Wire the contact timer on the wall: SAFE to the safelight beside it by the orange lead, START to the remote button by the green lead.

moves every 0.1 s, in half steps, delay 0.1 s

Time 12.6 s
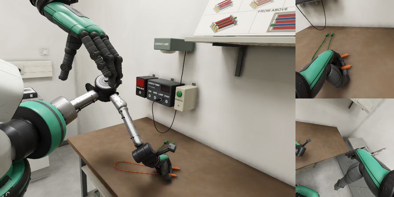C516 R471516346500600501598501479096t515488623i521606624m504606625r487607622l472604602e419509281 L530634421546588491481500402002t518466605i519443607m506457572r490460564l479461557e455547454

L500478500t500497499i501505499m500500497r500500497
L500464500t500499500i501503499m500500497r500500497l500500498
L499460498m500500497r500499497l500500498
L499460498l500499498
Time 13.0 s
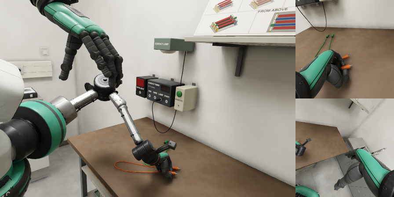C516 R471516346500600501598501479096t515488623i521606624m504606625r487607622l472604602e419509281 L530629421546588491481500402002t518466606i519442608m506457568r490460560l479460554e453546456

L500468500i500504498m500499498
L500482500
hold
hold
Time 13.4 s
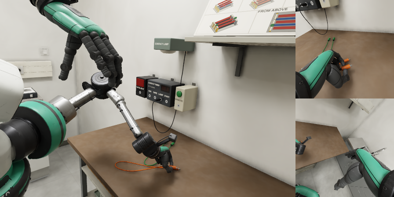C516 R471516346500600501598501479096t515488623i521606624m504606625r487607622l472604602e419509281 L530624421546588491481500402002t518467607i518443608m506456565r490459558l479459553e451545456

L497476500500498500500
L494450505500494500500
L485428516500490500500
L475420531500488500500
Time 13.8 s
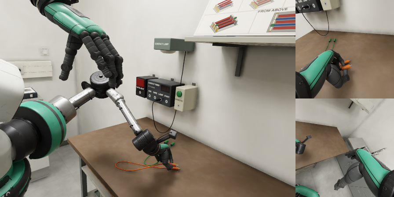C516 R471516346500600501598501479096t515488623i521606624m504606625r487607622l472604602e419509281 L529617422547588492483500401002t518467607i518443608m506456565r490459558l479459553e448544458

L463418557500484500500t500498498r500499500
L451426576501482502500t500497498i501505498e429536552
L455450570501484502500t500496498m500500499r499499499l500499499
L468472554501486502500i501506497m500500498r499499498
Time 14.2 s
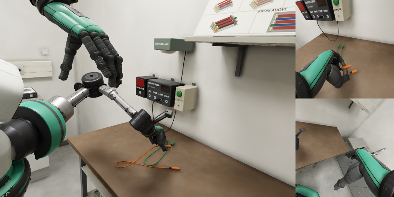C516 R471516346500600501598501479096t515488623i521606624m504606625r487607622l472604602e419509281 L521602434547588497494500400002t518466606i518443608m506456565r490458558l479459553e434550468

L474484546501488502500t501495497i501507496
L476486542501490502500t501494497l500500499
L475484541501490502500m500499499r500499499e471522514
L465482561503484500500e445448503
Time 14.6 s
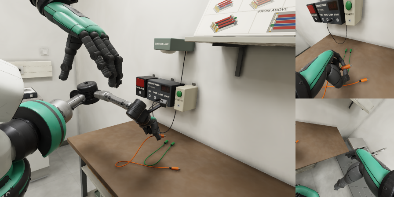C516 R471516346500600501598501479096t515488623i521606624m504606625r487607622l472604602e419509281 L516598443546589500501499400002t518466606i518443608m506456563r490457557l478458551e429561473

L451476586503478500500e419410495
L440474601500474500500e407416489
L438476608498472501500
L439478612500472503500
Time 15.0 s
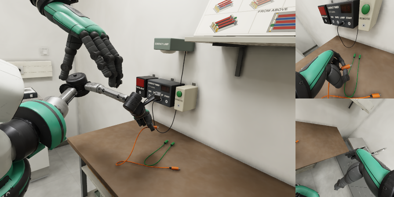C516 R471516345500600501598501479096t515488623i521606624m504606625r487607622l472604602e419509281 L506594461546588507516500401002t518466606i518443608m506455563r490457556l478458551e411544471

L440480614501470502500
L440478611501470502500
L440478611501470502500
L442478613501472502500
